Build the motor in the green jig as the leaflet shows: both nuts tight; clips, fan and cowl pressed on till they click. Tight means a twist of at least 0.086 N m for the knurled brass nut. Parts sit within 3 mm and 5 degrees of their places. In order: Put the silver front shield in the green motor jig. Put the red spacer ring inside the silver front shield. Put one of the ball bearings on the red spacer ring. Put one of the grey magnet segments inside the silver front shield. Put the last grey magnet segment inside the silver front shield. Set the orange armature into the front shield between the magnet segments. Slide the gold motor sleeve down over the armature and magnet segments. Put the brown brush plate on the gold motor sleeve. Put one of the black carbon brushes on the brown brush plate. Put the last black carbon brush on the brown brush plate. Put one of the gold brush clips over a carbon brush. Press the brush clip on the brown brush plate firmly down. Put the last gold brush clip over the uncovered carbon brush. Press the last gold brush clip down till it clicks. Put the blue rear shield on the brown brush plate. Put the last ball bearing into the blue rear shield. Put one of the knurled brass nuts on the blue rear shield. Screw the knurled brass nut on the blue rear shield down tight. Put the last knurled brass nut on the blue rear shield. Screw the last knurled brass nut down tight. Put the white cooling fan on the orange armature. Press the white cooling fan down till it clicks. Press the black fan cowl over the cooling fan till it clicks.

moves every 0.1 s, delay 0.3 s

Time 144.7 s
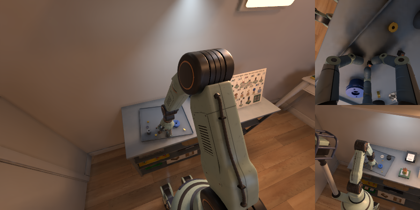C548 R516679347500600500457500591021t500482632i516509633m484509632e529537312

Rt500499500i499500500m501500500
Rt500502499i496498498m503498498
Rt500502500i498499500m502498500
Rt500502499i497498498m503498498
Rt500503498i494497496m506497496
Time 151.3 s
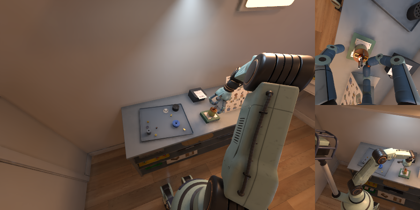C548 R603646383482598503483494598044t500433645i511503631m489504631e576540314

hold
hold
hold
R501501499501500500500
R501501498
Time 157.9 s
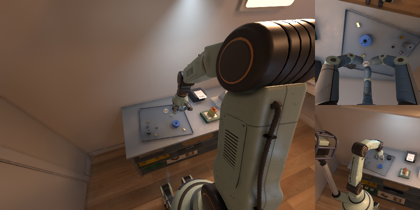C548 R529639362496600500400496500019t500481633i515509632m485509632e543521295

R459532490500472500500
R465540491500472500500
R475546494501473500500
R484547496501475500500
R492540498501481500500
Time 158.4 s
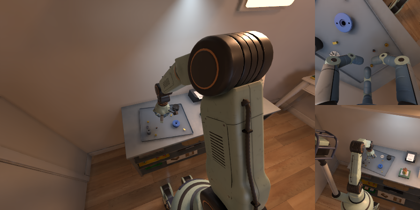C548 R504652355499600499414499449021t500481633i516509632m484509633e531525299

R498528499501489500500
R500514500501495500500
hold
hold
hold
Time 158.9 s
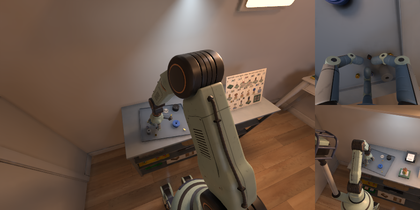C548 R498672353500600500436500423021t500481633i516509632m484509633e522537309

hold
R500504500500498500500
R500507500500496500500
R500511500500496500500
R500513500500496500500
R500511500
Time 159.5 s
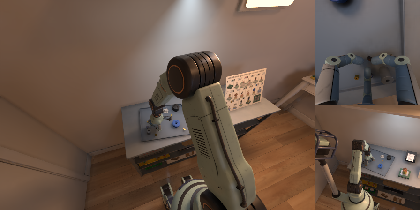C548 R498673353500600500438500421021t500481633i516509632m484509633e522538310

R500507500
hold
R500501500
hold
hold
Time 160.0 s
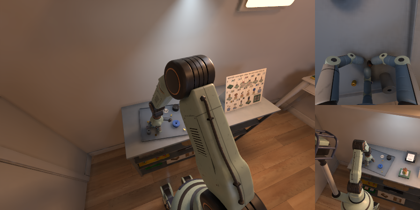C548 R498679353500600500442500419021t500481633i516509632m484509633e520541313

Rt500505500i496498500m505497500
hold
Rt500505500i496498500
Rt500500499i499500500m501499500
Rt500502499i496498498m504498498
Rt500502500i497499500m502499500
Rt500502499i497498498m504498498
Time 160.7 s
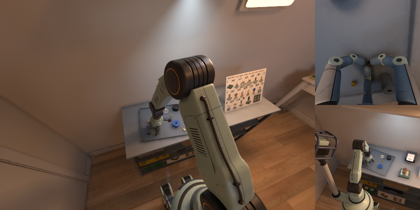C548 R498679353500600500442500419012t500486633i513507633m488507633e520542313

Rt500504497i494497495m507497495
Rt500505496i492496493m509495493
hold
Rt500502499i492498495m508498494
Rt500501500m508498495
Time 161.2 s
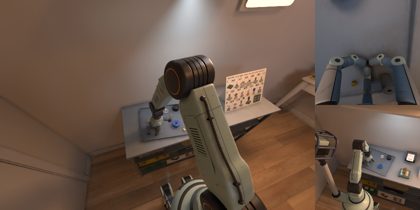C548 R498679353500600500442500419007t500489631i511505632m490505632e520542313

hold
Rm508499495
R500499500i493498496
R500494500
R500489500t500500499i493499496m507499496
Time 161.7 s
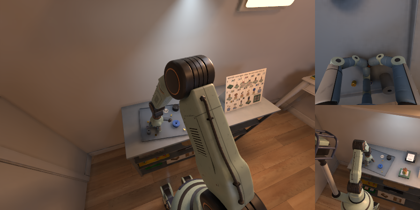C548 R498679353500600500442500419005t500491630i511504631m490503631e520542313

R500487500t500499500m507500496
R500487500
R500492500t500501500
Ri493498495m507498495
R500500500t500502499m508498495
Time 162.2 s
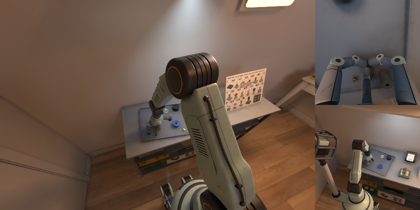C548 R498675353500600500442500419005t500491629i511504631m490503631e521539311

hold
Rt500495500i493498496
Rt500492503i494499496m506499496
Rt500491504i494499497
Rt500489507
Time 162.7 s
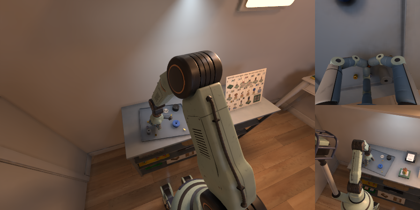C548 R498673353500600500442500419005t500491629i511504631m490503631e522538310

Rt500489507
Rt500488506
Rt500488505
Rt500487505
hold
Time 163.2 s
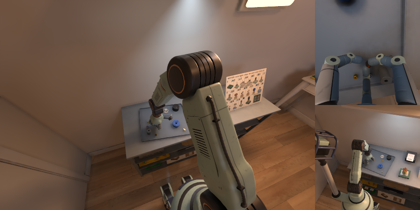C548 R498673353500600500442500419014t500477636i511504631m490503631e522538310

hold
Rt500486502
Rt500486502
Rt500486502
Rt500486500
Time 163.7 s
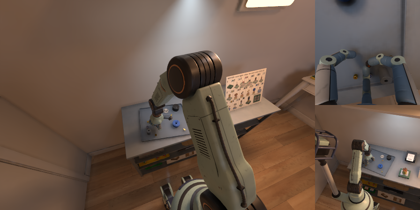C548 R498673353500600500442500419025t500461643i511504631m490502631e522538310

Rt500486500
hold
hold
hold
hold
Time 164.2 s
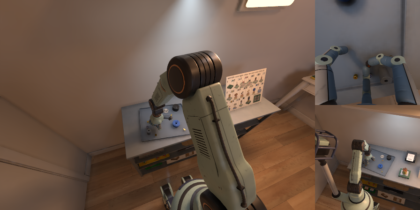C548 R498673353500600500442500419040t500438645i511504631m490502631e522538310

hold
R500495500500506500500
R501488500499513500500
R502480501499522500500
R504475501499529500500
R507473501498533501500
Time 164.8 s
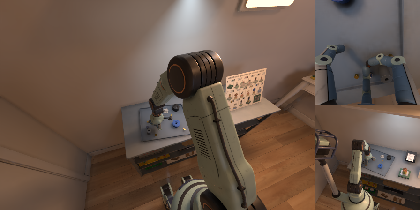C548 R498671353500600500437500423043t500434646i511504631m490502631e522537310

R510474502498533501500
R513474503499533500500
R515476503499533500500
R518478504498534501500
R520481504498533501500
